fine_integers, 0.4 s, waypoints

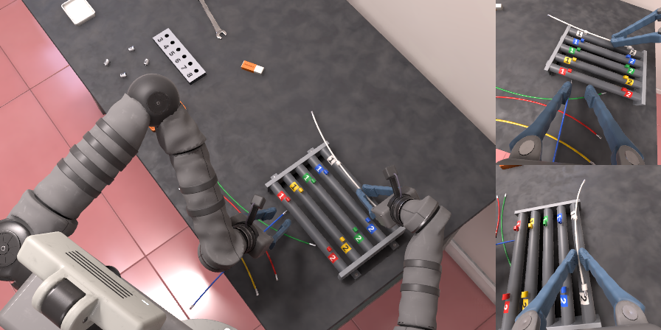R 632 -175 52, 21 64 -74, 95 -31 0, 2. L 444 -44 88, 67 -8 -74, -12 -99 0, 29. Camera 39 -349 1539, 30 28 -91, 58 -81 -6
63250,-17460,5161,-21000,-15252,-8093,216,44428,-4439,8776,28806,-1798,11222,2894

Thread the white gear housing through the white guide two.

62601,-19687,5269,-21004,-15234,-8087,16,44421,-4434,8778,28804,-1798,11222,2894
